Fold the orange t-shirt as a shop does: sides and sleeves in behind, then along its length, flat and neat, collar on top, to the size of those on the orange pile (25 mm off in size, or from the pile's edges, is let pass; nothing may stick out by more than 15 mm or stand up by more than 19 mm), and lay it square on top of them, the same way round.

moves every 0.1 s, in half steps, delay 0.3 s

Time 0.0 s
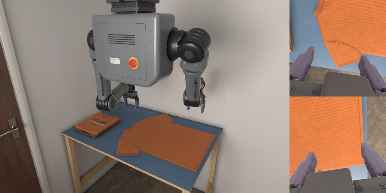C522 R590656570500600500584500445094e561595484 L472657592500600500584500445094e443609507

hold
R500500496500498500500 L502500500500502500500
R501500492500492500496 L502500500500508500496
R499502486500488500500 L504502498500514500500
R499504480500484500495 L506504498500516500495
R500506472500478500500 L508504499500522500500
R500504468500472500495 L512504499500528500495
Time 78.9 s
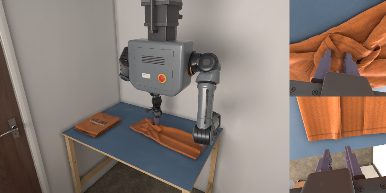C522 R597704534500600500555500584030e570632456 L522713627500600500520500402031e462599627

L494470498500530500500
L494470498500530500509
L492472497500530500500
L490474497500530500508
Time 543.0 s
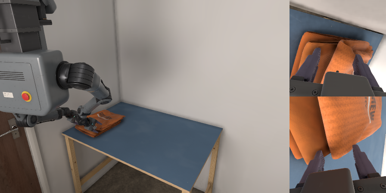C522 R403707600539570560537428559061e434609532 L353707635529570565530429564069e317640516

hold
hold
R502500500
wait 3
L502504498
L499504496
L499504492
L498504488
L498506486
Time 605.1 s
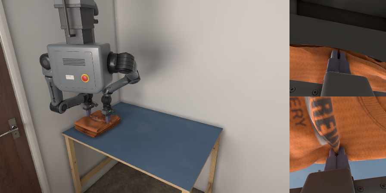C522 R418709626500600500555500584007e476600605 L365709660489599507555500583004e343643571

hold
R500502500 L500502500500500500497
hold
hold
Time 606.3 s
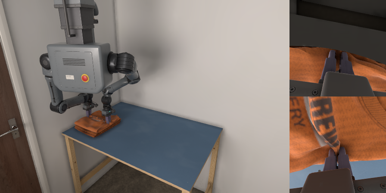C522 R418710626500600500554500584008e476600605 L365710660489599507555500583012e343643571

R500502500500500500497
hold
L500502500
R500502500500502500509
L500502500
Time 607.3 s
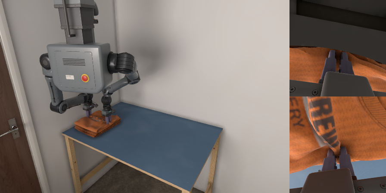C522 R418710626500600500555500583012e476601604 L365711660489599507555500583012e343643571

L500502500
R500502500
hold
R500502498
hold
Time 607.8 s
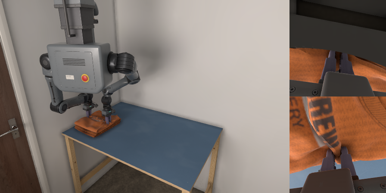C522 R418710626500600500555500583016e476601604 L365711660489599507555500583016e343643571

R500502500500500500505 L500502500500500500505
hold
R500504500
hold
hold
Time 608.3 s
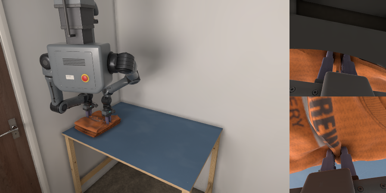C522 R418711626500600500555500583016e476601604 L365711660489599507555500583021e343643571

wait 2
R498502498
R500504498
L498502498
R500502500
hold
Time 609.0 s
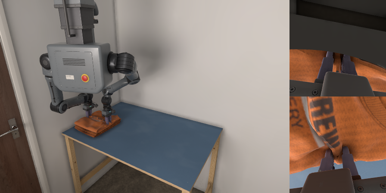C522 R418711626500600500555500583021e476601604 L365711660489599507555500583021e343643571

L500502500
hold
R500504498
hold
R500502500
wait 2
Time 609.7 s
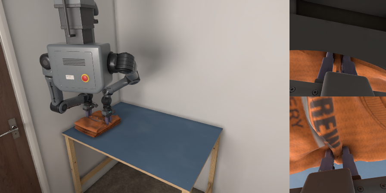C522 R418711626500600500555500583021e476601604 L365711660489599507555500583021e343643571

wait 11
R500500498
hold
R500504500
hold
R500500498
R500500498 L500504500
R500504500
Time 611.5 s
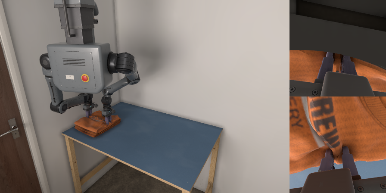C522 R418711626500600500555500583021e476601604 L365711660489599507555500583021e343643571

L500502498
hold
hold
hold
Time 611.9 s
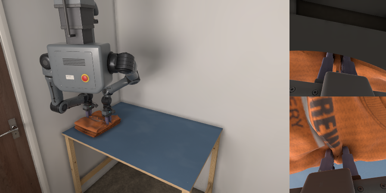C522 R418711626500600500555500583021e476601604 L365711660489599507555500583021e343643571

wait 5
R500504498
hold
hold
hold
R500500500498500500504 L498500500500500500504
R500494500
R500494498500500500508 L500502498500500500508
R500502498 L500504498
hold
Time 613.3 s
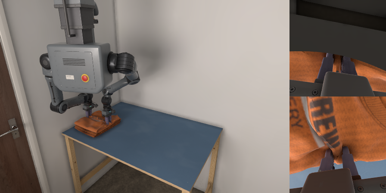C522 R418711626500600499555501583021e476601604 L365711660489599507555500583021e343643571

L500502500
R500502500500500500504 L500502500500500502505
R500504500
R500504500500500500505 L500502498500500500504
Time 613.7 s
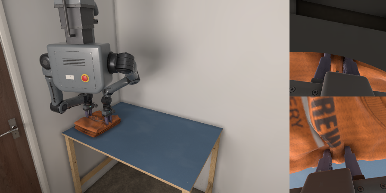C522 R418711626500600500555500583029e476601604 L365711660489599507555500583029e343643571

L500502498
R500502498500500500504 L500502498500500500504
hold
R500502498500500500505 L500504500500500500505
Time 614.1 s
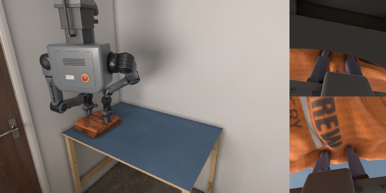C522 R418711626500600500555500583037e476601604 L365711660489599507555500584037e343643571

hold
R500504500 L500502498
hold
R500502500500500500504 L498504498500500500504
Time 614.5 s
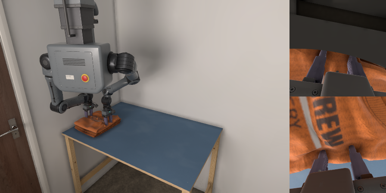C522 R418711626500600500555500584046e476601604 L365711660489599507555500584045e343643571

hold
R500502498500500500505 L500502498500500500505
hold
L500504498
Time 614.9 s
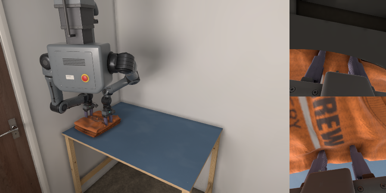C522 R418711626500600500555500584049e476601604 L365711660489599507555500584049e343643571

hold
R502504500
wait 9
R500496498 L498498498
R500488498500500498500 L500490498
R502480500 L500480498500500498500
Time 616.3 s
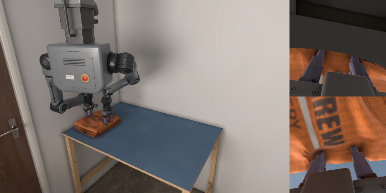C522 R418711626500600500555500584054e476601604 L365711660489599508555500584054e343643571

R502470500 L502470500500498496500
R502462500502500498500 L504462498500498496500
R502458498 L506458497500498496500
R500458498502500498500 L507458495499498494500
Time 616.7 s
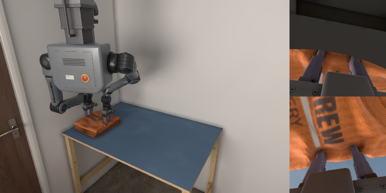C522 R418707626501600500555500584054e477599605 L365707660490599508554499584054e344643570

R502460498502500498500 L511460495499498494500
R506460499502500498500 L513460493500496496500
R506458497502500498500 L513460493500496496500
R504458496502500498500e511474509 L515460492501498494500
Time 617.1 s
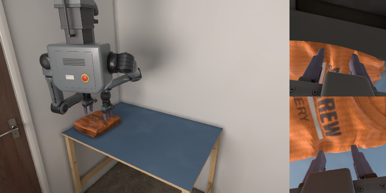C522 R419698626502600502555497584054e480595607 L367697659494600507553497585054e346643568

R506460497502500498500e509470511 L517460490501498494500
R509462495e511466511 L519460488498498496500
R509462495502500498500e506456515 L521462488498498496500
R508460497e502448516 L524462487500496496500
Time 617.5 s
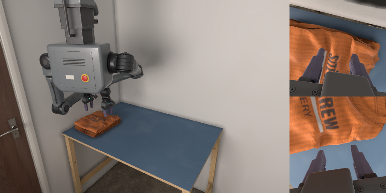C522 R420688625503600504555495583054e483589609 L370688657498600508551494586054e349644566

R509460495502500498500e505452513 L524462485500496496500
R509466493e505460509 L524466487498498496500
R509472495e501460508 L521472488498498496500
R508478497500500498500e501468506 L517478492
